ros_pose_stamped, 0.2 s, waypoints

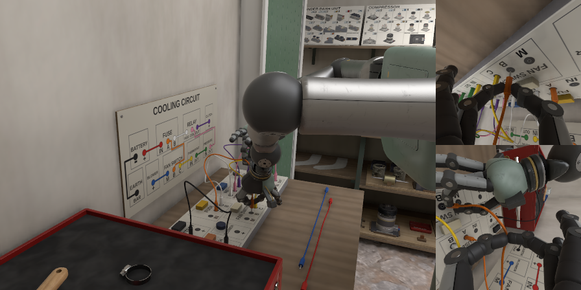R 471 -215 199, 29 85 -44, 14 42 90, 0, tips 0 -9 129, 23 77 145, 0 5 132, -23 78 145. L 442 -189 73, 12 -53 -84, 93 37 -10, 4, tips 0 11 143, 23 -81 144, 0 -10 145, -23 -85 142. Base. Camera 463 770 544, 8 -95 -29, -100 -9 1
right_pose: {position: {x: 0.4709, y: -0.2150, z: 0.1985}, orientation: {x: 0.139, y: 0.838, z: 0.520, w: 0.086}}
right_gripper: {position: 0.0000}
right_thumb: {thumb_x: 0.0000, thumb_y: -0.0093, thumb_z: 0.1293}
right_index: {index_x: 0.0230, index_y: 0.0773, index_z: 0.1452}
right_middle: {middle_x: 0.0000, middle_y: 0.0046, middle_z: 0.1324}
right_ring: {ring_x: -0.0230, ring_y: 0.0779, ring_z: 0.1448}
left_pose: {position: {x: 0.4422, y: -0.1895, z: 0.0732}, orientation: {x: 0.528, y: 0.801, z: -0.195, w: 0.201}}
left_gripper: {position: 0.0035}
left_thumb: {thumb_x: 0.0000, thumb_y: 0.0109, thumb_z: 0.1432}
left_index: {index_x: 0.0230, index_y: -0.0807, index_z: 0.1438}
left_middle: {middle_x: 0.0000, middle_y: -0.0103, middle_z: 0.1454}
left_ring: {ring_x: -0.0230, ring_y: -0.0850, ring_z: 0.1421}
base: {forward: 0.0000, left: 0.0000, turn_left: 0.000}

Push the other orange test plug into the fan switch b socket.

right_pose: {position: {x: 0.4678, y: -0.2214, z: 0.1888}, orientation: {x: 0.138, y: 0.852, z: 0.498, w: 0.086}}
right_gripper: {position: 0.0002}
right_thumb: {thumb_x: 0.0000, thumb_y: -0.0015, thumb_z: 0.1238}
right_index: {index_x: 0.0230, index_y: 0.0781, index_z: 0.1450}
right_middle: {middle_x: 0.0000, middle_y: -0.0108, middle_z: 0.1217}
right_ring: {ring_x: -0.0230, ring_y: 0.0780, ring_z: 0.1448}
left_pose: {position: {x: 0.4426, y: -0.1919, z: 0.0686}, orientation: {x: 0.528, y: 0.802, z: -0.195, w: 0.200}}
left_gripper: {position: 0.0000}
left_thumb: {thumb_x: 0.0000, thumb_y: -0.0110, thumb_z: 0.1306}
left_index: {index_x: 0.0230, index_y: -0.0776, index_z: 0.1455}
left_middle: {middle_x: 0.0000, middle_y: 0.0232, middle_z: 0.1239}
left_ring: {ring_x: -0.0230, ring_y: -0.0825, ring_z: 0.1436}
base: {forward: 0.0000, left: 0.0001, turn_left: 0.000}
